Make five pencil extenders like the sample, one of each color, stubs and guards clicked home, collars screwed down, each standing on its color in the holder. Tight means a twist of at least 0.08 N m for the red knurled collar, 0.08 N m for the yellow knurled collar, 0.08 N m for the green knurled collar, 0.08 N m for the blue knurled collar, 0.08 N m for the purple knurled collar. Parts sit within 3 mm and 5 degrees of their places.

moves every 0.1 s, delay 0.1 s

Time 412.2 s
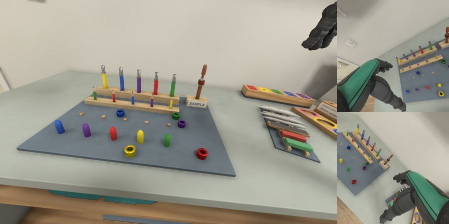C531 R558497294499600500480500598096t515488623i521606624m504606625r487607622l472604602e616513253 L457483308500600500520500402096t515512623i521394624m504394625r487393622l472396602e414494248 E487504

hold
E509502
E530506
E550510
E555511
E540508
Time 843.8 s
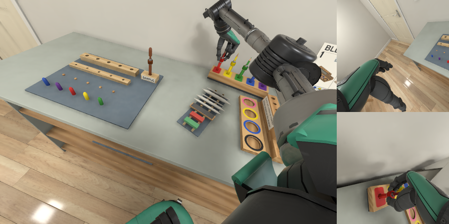C549 R574574410504599490591500541016t516531624i524559625m507564627r490541557l478541552e573534321 L384483274500600500575499434096t515512623i521394624m504394625r487393622l472396602e390494200 E468539

R500500497500452499500t500498500i500502500
R500501497500445499500t500497500i500502500m500503500
R500500497500441499500l501499500
R500500497499441499500
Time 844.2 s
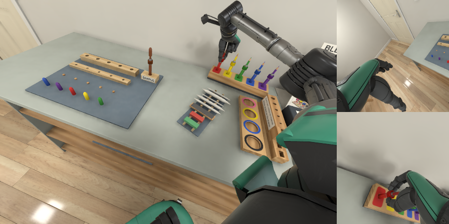C549 R574574410513599497543497590022t516528624i524562625m507567626r490541558l478541552e593535309 L384483274501600500575499434096t515512623i521394624m504394625r487393622l472396602e390494200 E468539

R501499498500443500500t500501500i500502500r500499501l500499501
R501499499500447501500t500501500m500500499r500500502l500500502
R503499499500451501500r500500502l500500502
R502499499500453501500i500501500m500499499r500500502l501499502
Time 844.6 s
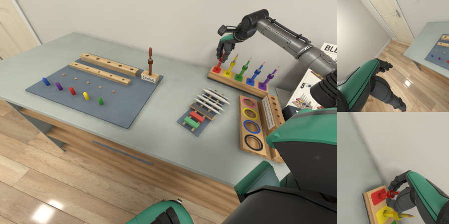C549 R574574410514599507466498594023t516528624i524564625m506567626r490541559l478540554e600534303 L384483274501600500575499434096t515512623i521394624m504394625r487393622l472396602e390494201 E468539

R503498500500453501500t499500500i500501500r500500502l501499503e486501514
R502498501500457501500r500500502
R500498501501473501500m500499500r500500502
Rr500500502l500500502
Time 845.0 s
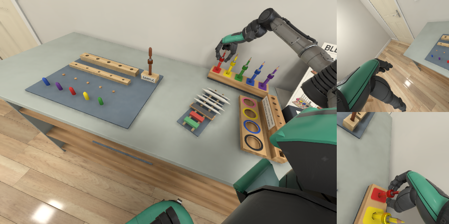C549 R575574410507599515417497556023t515528624i524565625m506567625r490541562l479539557e593535309 L384483274500600500575500434096t515512623i521394624m504394625r487393622l472396602e390494200 E468539

Rr500500502
R500498499500500500500r500500502l500500502
Rr500500502
Rr500500502
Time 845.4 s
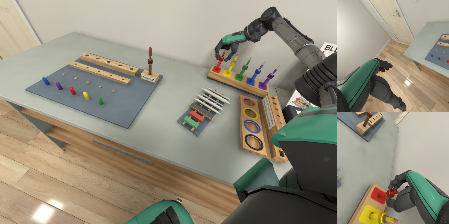C549 R575574410506599516415497553023t515528624i524565625m506566625r490540564l478539559e593535309 L384483274500600500575500434096t515512623i521394624m504394625r487393622l472396602e390494201 E468539

R500500500t500503500i500496500m500496500
R500500500500501500500t500505500i500495500m500495500
R500501500500507500500i500495500m500495500
R499501500500523500500t500501500i500499500m500499500
